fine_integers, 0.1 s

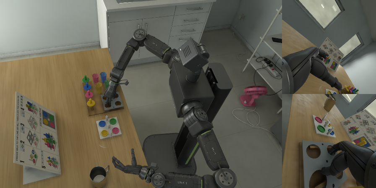R 489 -154 27, 0 1 -100, 57 82 1, 43, tips 13 12 105, 18 66 105, 6 68 105, -8 34 51, -18 33 46. L 450 334 230, 35 -94 0, -94 -35 0, 81, tips 13 10 103, 18 -89 104, 3 -90 105, -11 -90 102, -24 -88 86. Base. Camera 504 797 1260, -14 -62 -77, -99 13 8
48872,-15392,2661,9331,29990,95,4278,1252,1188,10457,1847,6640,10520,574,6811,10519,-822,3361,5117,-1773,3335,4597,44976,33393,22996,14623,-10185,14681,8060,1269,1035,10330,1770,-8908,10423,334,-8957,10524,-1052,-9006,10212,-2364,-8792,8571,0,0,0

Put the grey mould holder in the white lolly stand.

48890,-15045,4304,9334,29986,99,2837,1392,3400,10025,1848,5506,10419,474,5811,10319,-822,3361,4917,-1773,3335,4397,44960,33394,23006,14627,-10191,14678,8060,1266,1034,10331,1774,-8904,10425,333,-8955,10524,-1055,-9010,10210,-2366,-8789,8573,0,-13,-1
